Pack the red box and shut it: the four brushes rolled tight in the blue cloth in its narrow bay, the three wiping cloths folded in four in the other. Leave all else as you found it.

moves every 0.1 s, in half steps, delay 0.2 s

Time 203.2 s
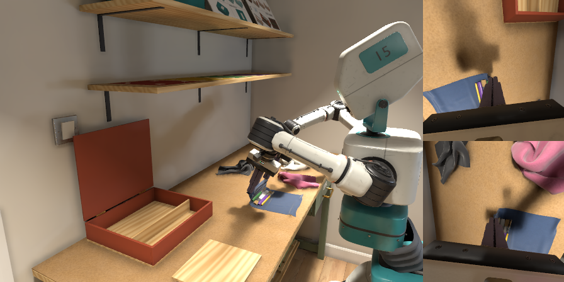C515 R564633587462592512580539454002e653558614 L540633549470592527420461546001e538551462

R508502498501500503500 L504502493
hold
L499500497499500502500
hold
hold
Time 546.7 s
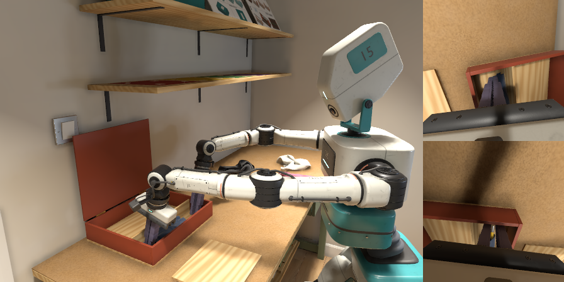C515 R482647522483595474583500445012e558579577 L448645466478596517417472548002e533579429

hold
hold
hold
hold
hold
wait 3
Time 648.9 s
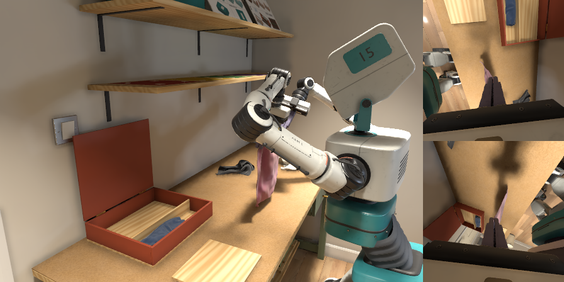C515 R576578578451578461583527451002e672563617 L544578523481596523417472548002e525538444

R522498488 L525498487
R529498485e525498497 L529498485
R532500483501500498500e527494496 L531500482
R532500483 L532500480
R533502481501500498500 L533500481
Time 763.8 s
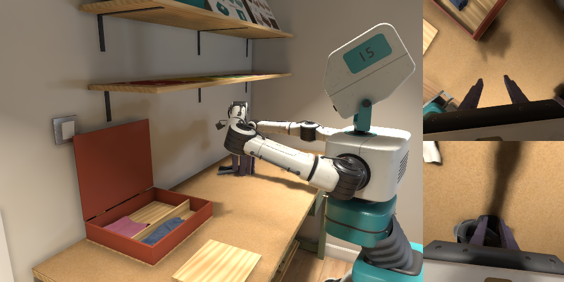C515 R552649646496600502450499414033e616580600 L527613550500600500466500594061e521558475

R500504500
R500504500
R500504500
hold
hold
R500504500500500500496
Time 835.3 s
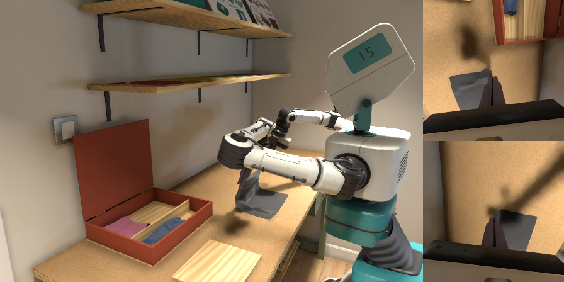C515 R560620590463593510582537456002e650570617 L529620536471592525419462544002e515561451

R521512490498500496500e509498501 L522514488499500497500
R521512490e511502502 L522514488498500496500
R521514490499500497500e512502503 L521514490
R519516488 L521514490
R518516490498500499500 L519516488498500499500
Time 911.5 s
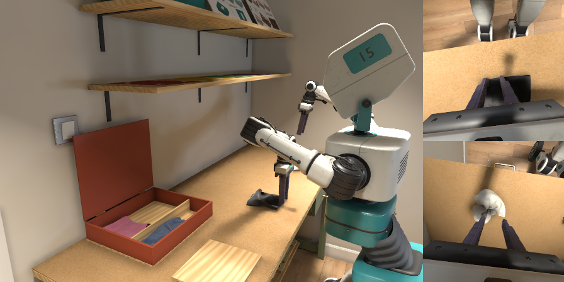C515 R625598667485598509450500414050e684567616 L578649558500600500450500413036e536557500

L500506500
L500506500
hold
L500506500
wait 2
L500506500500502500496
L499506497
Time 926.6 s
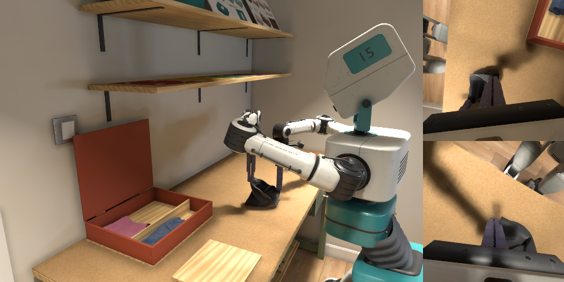C515 R576640570501600501482501402002e636575613 L540620546500600500401500515002e521555473

R507468504503480502500 L508478484503508502500
R507466504503478502500 L509476482501508503500
R505464503502478501500 L509476482501508503500
R507466504502478501500 L510476485501508503500
R505464503502480501500 L509476482503508502500
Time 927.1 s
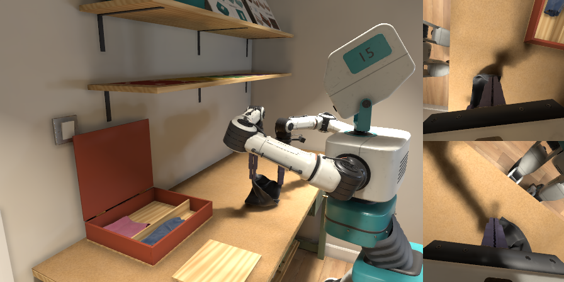C515 R577633571498600502497502400002e638572613 L541616542498600502402498520002e520553469

R507464504502480501500e509480501 L509476482503508502500
R507466504503478502500e512476500 L509476482502510504500
R507466504503478502500e512480500 L509476482501510503500
R508466503502478501500 L509476482501508503500e505484482
R505464503502478501500 L508476484502508504500
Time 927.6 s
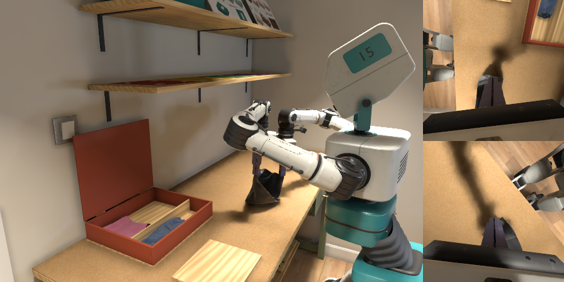C515 R579623572496600503518504402002e641567614 L544609537496600505404494528002e520550464

R505464503502478501500 L508476484502508504500
R505464503502480504500 L509476482503508502500
R507466504502480504500 L509476482502508501500
R507466504502478501500 L511478483501508503500
R507466504502478501500 L514478485502506504500
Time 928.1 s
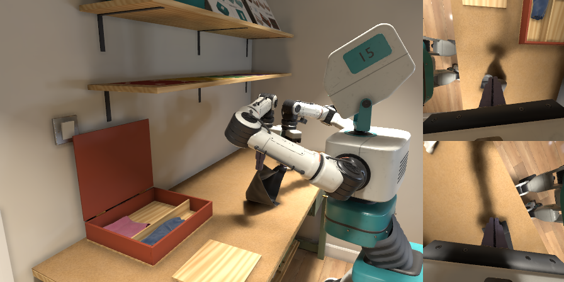C515 R580613573493600504537506407002e643563614 L546602533493599508407491535002e521547459

R509464501503478502500e515474498 L514476485503506502500
R511464498504478505500e523468498 L514476485503506502500
R511466498504478505500e520476498 L515476484
R510466499502480504500e517484499 L515478484501504503500
R510464499502480504500 L514478485502506504500
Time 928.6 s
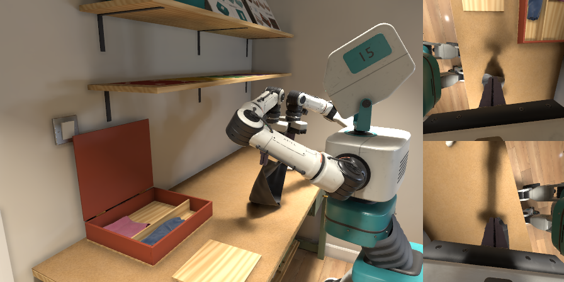C515 R583603573489599505555510417002e647558613 L550596528491599511410487541002e522544455

R511464498502478504500 L514478485503506502500
R511466498502478504500e520482498 L512476484502506501500
R510466499502480504500e528472497 L512476484501506503500
R510464499502480504500 L514478485502504504500
R511464498501478506500 L514478485503504502500
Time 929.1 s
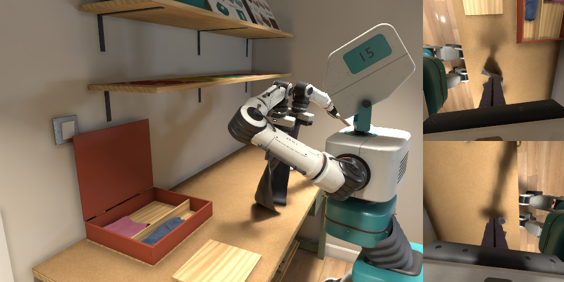C515 R586594572484599505571514431002e652554613 L553589524490598514412484545002e523541452

R511466498501478506500 L514476485503506502500
R511466498502480504500 L514478485
R510472499503484502500e512486496 L512482489501504503500
R506480499502488501500e515484495 L508488491
R503490499 L505494496
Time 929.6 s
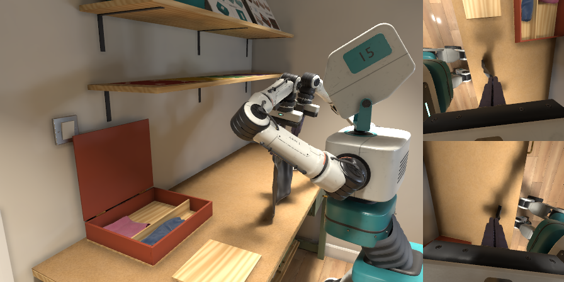C515 R589584572479598503582519446002e656550612 L557583520488598517414481548002e525539449

hold
R500502500500500500500
L500500500502500501500
R500500500
hold
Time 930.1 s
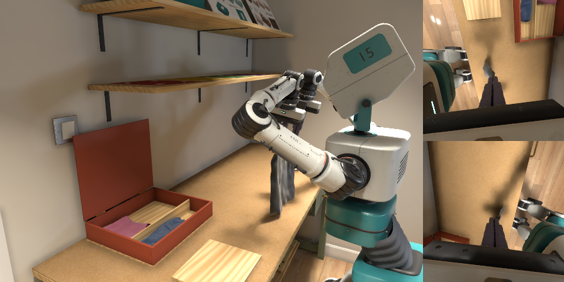C515 R589582572478598502585520451002e658548612 L558581519487598517415480549002e526538448

hold
hold
hold
hold
hold
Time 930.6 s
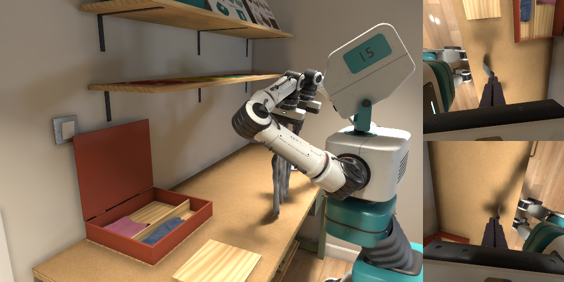C515 R589582572478598502585520451002e658548612 L558581519487597518415479549002e526538448

hold
hold
hold
hold
hold
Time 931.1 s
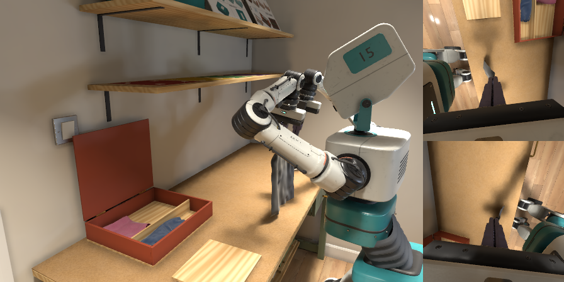C515 R589582572478598502585520451002e658548612 L558581519487597518415479549002e526538448

hold
hold
hold
hold
hold
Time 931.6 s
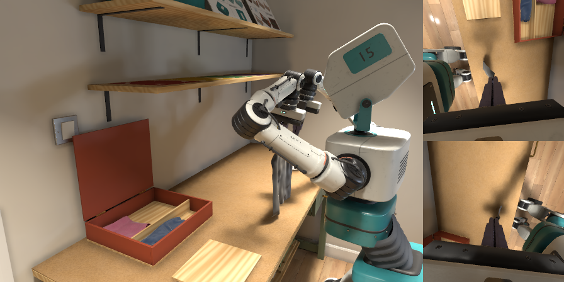C515 R589582572478598502585520451002e658548612 L558581519487597518415479549002e526538448

hold
hold
hold
hold
hold
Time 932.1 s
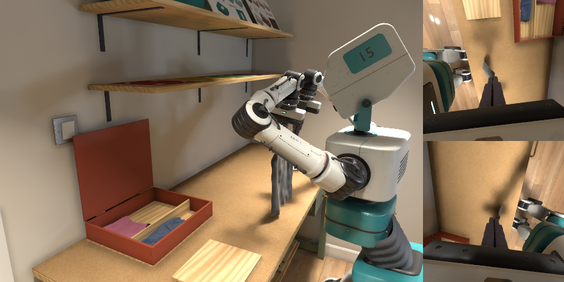C515 R589582572478598502585520451002e658548612 L558581519487597518415479549002e526538448

hold
hold
hold
hold
hold
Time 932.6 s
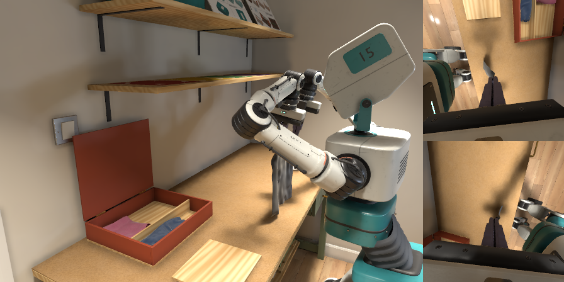C515 R589582572478598502585520451002e658548612 L558581519487597518415479549002e526538448

hold
hold
hold
hold
hold
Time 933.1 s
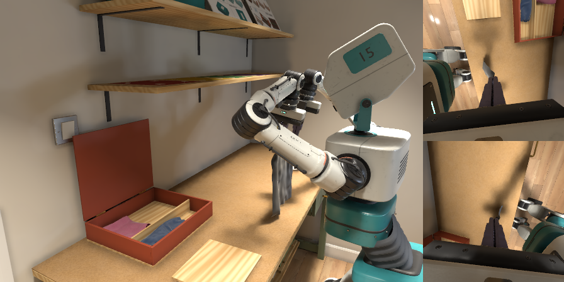C515 R589582572478598502585520451002e658548612 L558581519487597518415479549002e526538448

hold
hold
hold
R496504502502500501500 L494504501
R491510506 L490510505
R485514509502500504500 L486516508501502503500
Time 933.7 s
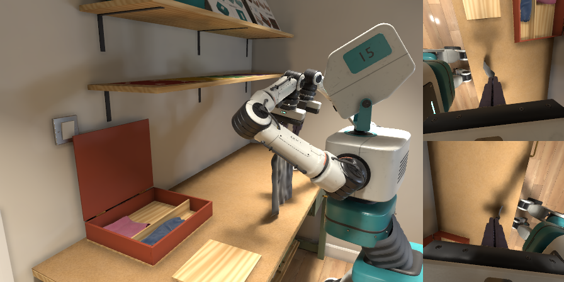C515 R589582572478598502585520451002e658548612 L558581519487597518415479549002e526538448

R481518512 L482518510502502504500e496506495
R481520512502500504500 L481518512502500504500e497504493
R481520512502500504500 L481518512502500504500
R481518512502500504500 L479520510502500504500
R481518512502500504500 L479518510
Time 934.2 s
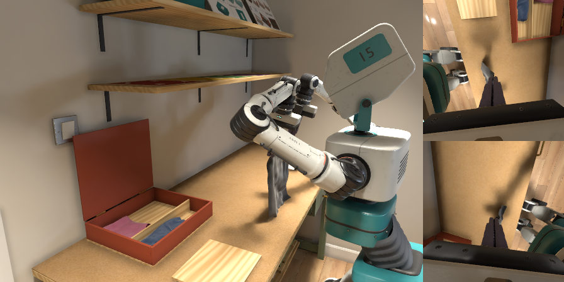C515 R585586574476597504584523451002e657550612 L554586521484597519416477549002e524539448

R478518512 L478518512501500503500
R478518512501500503500 L478516512502500504500
R478516512502498504500 L480516513
R480516513 L478516512501500503500
R480516513501500503500 L478518512501500503500
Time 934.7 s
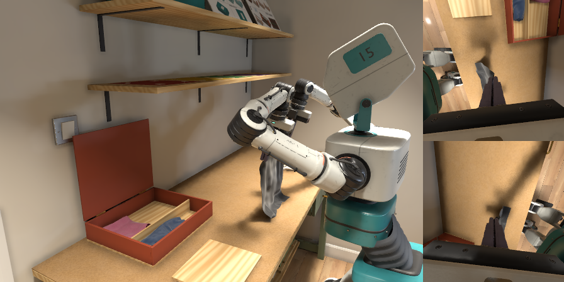C515 R579591578473596505583526451002e655553613 L548591525482596521417474549002e523543448

R478516512501500503500 L478518512502500504500
R479516510502500504500 L479516510
R479518510 L479516510503500502500
R480518513 L478516512
R478516512502500504500 L478518512501500503500
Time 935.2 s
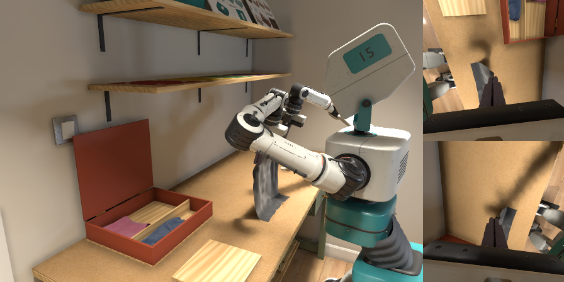C515 R573596581471595507583529452002e653556614 L542596528480595522417471548002e521546449

R480516513 L480518513501500503500
R480518513502500504500 L480518513502500504500
R478518512502500504500e497504501 L479518510502500504500
R481520512502500504500 L479518510502500504500
R481518512502500504500 L481518512502500504500
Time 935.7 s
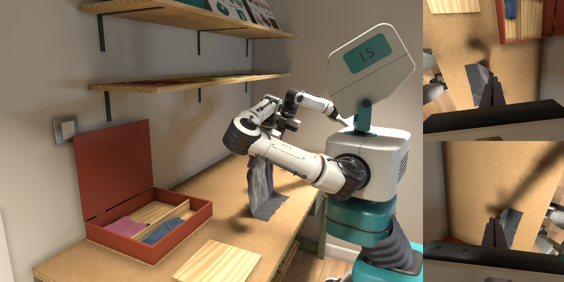C515 R568601584468594508582532453002e652559615 L537601531478595523418469548002e519549449

R481520512502500504500 L481520512502500504500e498504499
R479518510502500504500 L479520510502500504500
R482518510502500504500 L479518510502500504500
R481520512502500504500 L481518512502500504500
R481520512502500504500 L481520512502500504500
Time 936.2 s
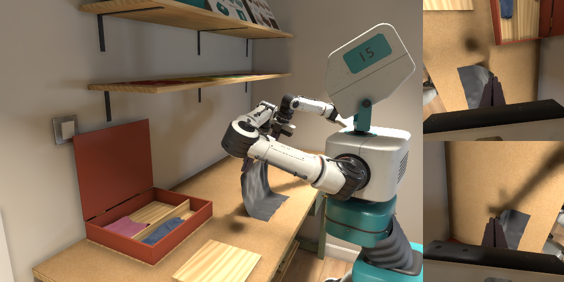C515 R562606587465593510581535453002e650561615 L531606534475593525419465547002e518551449

R481518512502500504500 L481520512502500504500
R481518512502500504500 L479518510502500504500
R481518512502500504500 L481518512502500504500
R481518512502500504500 L481520512502500504500
R485516509 L485516509502500504500
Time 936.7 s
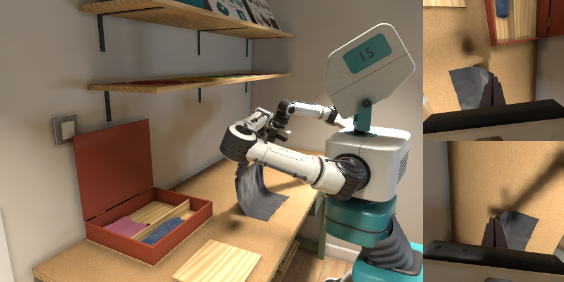C515 R557611591462592512580539454002e649564615 L526611538472592527420462547002e517554450

R489512507501500503500 L489510507
hold
hold
hold
R499500502
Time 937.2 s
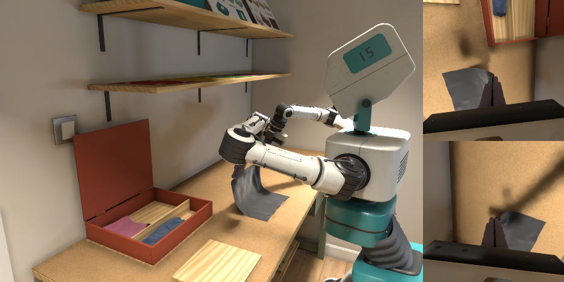C515 R554614592460591512579541454002e647566616 L523614539470591528421460546002e516557450

hold
R500500500
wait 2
R504502498500502500500 L502504497
R507506493 L504510493500502500500
R511512486499504497500 L506516487498504499500
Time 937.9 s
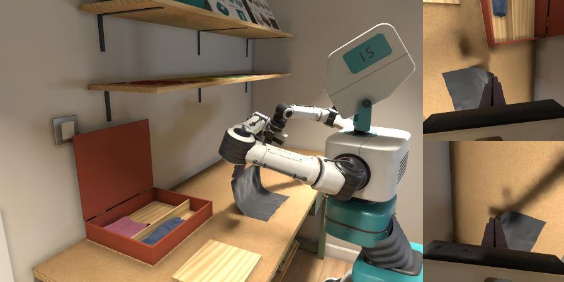C515 R554614592460591512579541454002e647566616 L523614539470591528421460546002e516557450

R513516482 L508518484
R515516481499504497500 L508518484499502497500
R516516482498504496500 L511520483498504496500
R519514481498504496500e503494499 L512518484
R521512482 L516516486498502499500
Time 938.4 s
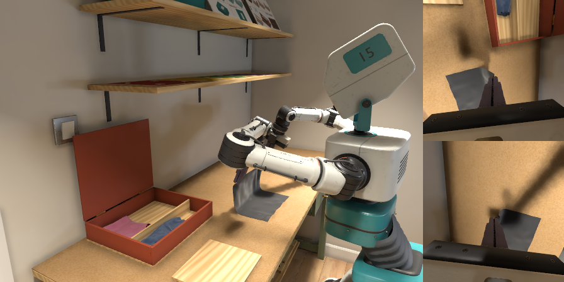C515 R557618588462592513578539451002e647567616 L525618536472592528422461549002e516559448

R521510485499500497500 L519512486499500497500
R523512486 L520512487498500496500
R523512486498500496500 L520512487e501496498
R523510486 L521512485497500498500e501494498
R523510486499500497500 L520510487
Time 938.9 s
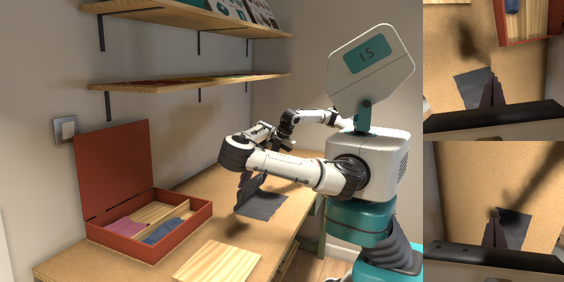C515 R563621584465593513578537450002e649567616 L529623532474593527421464550002e515560446

R523512486499500497500 L520512487499500497500
R522514488 L519514488
R520516487498500499500 L517516487498500499500
R519518488 L516516489
R519518488499500497500 L518516490498500499500
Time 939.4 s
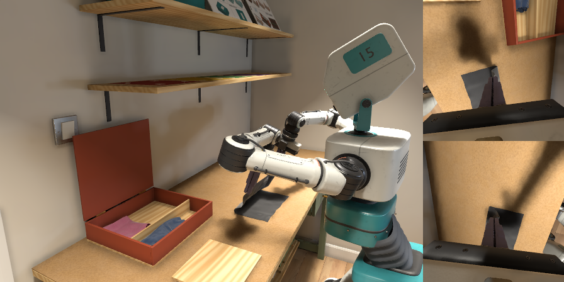C515 R569624580467594512579535449002e651568617 L535626528476593526421465550002e515560445

R519518488 L519518488
R519518488 L517518487
R520518487498500499500 L516518489499500497500
R519518488 L516518489
R516520489 L515518491
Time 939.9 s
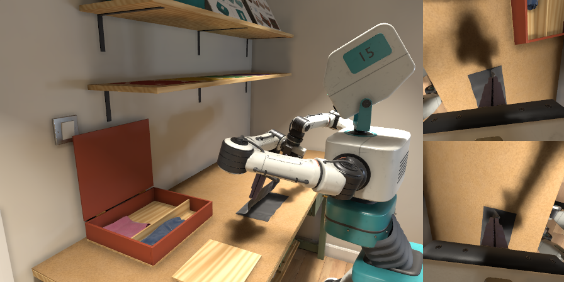C515 R574629577468594511579533449002e653570617 L540631525476594525421466551002e515562445

R515522491499500497500 L515518491
R515522491 L515520491498502499500
R515522491 L514522490
R515522491 L514520490498500499500
R515522491498500499500 L515520491
